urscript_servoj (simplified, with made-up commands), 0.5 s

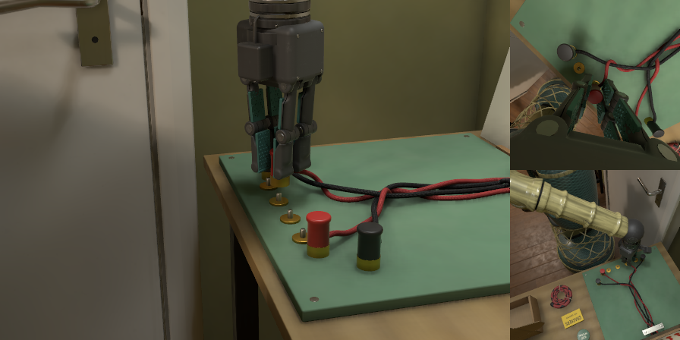R joints 144 8 47 109 -39 -56 34, 611 85 56, 0 0 -100, 47 -88 0, 19. Torso joints 396. Camera 354 -621 323, 29 89 -36, 95 -31 -2
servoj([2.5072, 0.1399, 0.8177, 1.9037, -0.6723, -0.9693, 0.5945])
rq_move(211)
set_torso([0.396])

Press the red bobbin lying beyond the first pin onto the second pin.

servoj([2.5111, 0.1464, 0.8149, 1.9201, -0.6818, -0.9665, 0.5795])
rq_move(236)
